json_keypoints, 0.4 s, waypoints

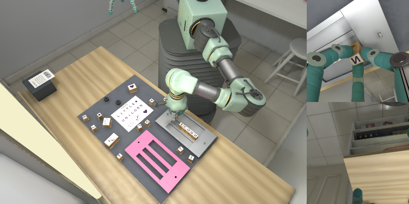R 423 -158 236, 0 0 -100, 0 100 0, 142, tips 0 -82 147, 71 41 147, -71 41 147. L 233 497 83, -1 1 -100, 62 -79 -2, 15, tips 0 14 146, 15 -8 147, -15 -8 146. Base. Camera 383 967 882, -6 -57 -82, -99 13 -1
{"right": {"points": [423.3, -157.7, 356.4, 423.0, -238.8, 236.4, 423.0, -76.7, 236.3], "thumb": [0.0, -81.8, 146.7], "index": [70.7, 40.8, 146.7], "middle": [-70.7, 40.8, 146.7]}, "left": {"points": [234.8, 495.6, 202.6, 244.1, 483.4, 82.3, 222.1, 511.3, 83.0], "thumb": [0.0, 13.5, 145.9], "index": [14.6, -7.9, 146.8], "middle": [-15.0, -8.3, 146.5]}, "base": [0.0, 0.0, 0.000]}

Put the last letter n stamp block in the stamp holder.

{"right": {"points": [422.5, -158.2, 356.3, 422.4, -239.2, 236.3, 422.3, -77.1, 236.3]}, "left": {"points": [227.1, 511.9, 184.6, 231.9, 506.1, 64.3, 218.4, 522.9, 64.9], "thumb": [0.0, 12.4, 145.8], "index": [6.7, -6.5, 143.7], "middle": [-7.1, -6.9, 143.4]}, "base": [0.1, -0.2, -0.001]}
